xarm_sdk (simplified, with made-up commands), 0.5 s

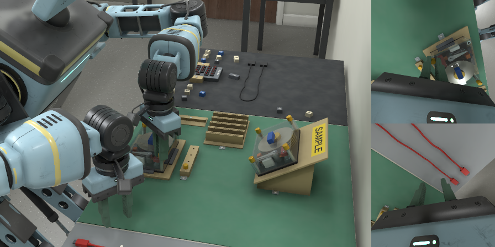R 390 -317 72, 0 0 -100, -65 -76 0, 39. L 412 -67 63, 0 0 -100, -74 67 0, 12. Base. Camera 715 -1060 765, -20 83 -51, 97 23 0
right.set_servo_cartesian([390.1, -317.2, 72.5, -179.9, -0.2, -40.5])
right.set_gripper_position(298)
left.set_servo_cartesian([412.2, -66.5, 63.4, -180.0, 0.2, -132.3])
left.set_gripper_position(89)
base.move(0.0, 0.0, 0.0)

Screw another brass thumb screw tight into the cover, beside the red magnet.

right.set_servo_cartesian([389.8, -317.5, 72.4, -179.9, -0.2, -40.5])
left.set_servo_cartesian([410.7, -68.3, 62.4, -180.3, -0.2, -197.0])
left.set_gripper_position(0)
